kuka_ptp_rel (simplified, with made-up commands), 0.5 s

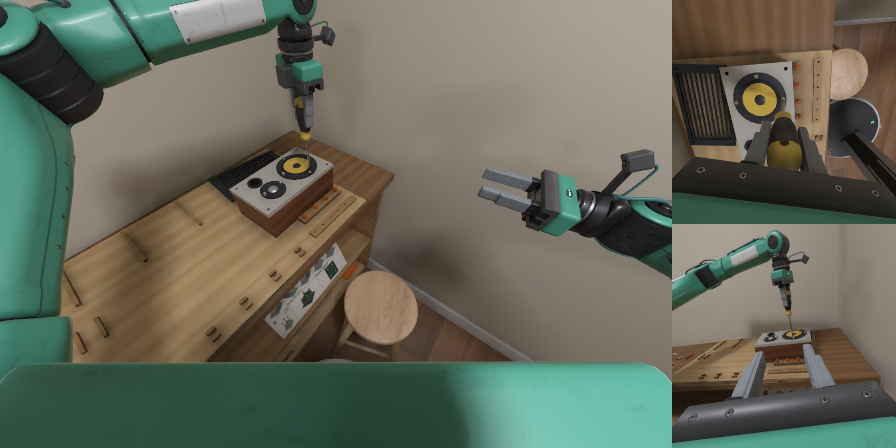R joints 111 101 -117 133 -3 27 86, 448 -283 268, 50 87 0, 87 -50 0, 48. L joints 112 18 -99 71 110 -95 0, 673 74 282, 0 0 -100, -79 -61 0, 33. Torso joints 553. Base. Head 0 50. Camera 131 -2 538, 63 0 -77, 0 -100 0

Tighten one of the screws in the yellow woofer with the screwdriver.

R: PTP_REL {A1 0.01, A2 -0.01, A3 -0.07, A4 -0.02, A5 0.05, A6 0.00, A7 -0.09}
L: PTP_REL {A1 3.05, A2 -1.05, A3 -5.64, A4 -0.65, A5 4.32, A6 3.22, A7 56.67}
L: GRIP(0.0)
